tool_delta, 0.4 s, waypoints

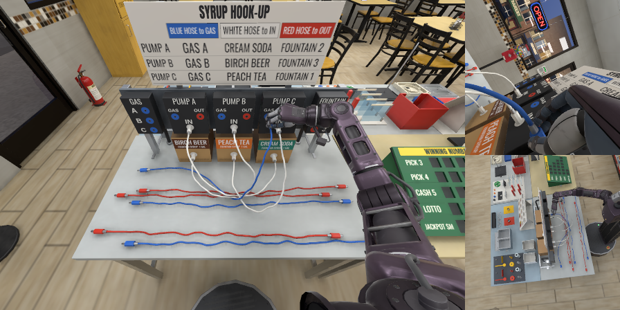R 132 390 482, -54 74 41, -82 -57 -5, 11, tips 11 26 105, 20 48 105, 5 50 105, -9 36 47, -18 35 43. Base. Head -9 49. Camera 661, 0 75 66, 100 0 0

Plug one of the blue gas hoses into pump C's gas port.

R498500501500501500489t502513497i499495498m500492497r500499500l500500500 B500500500 E500500
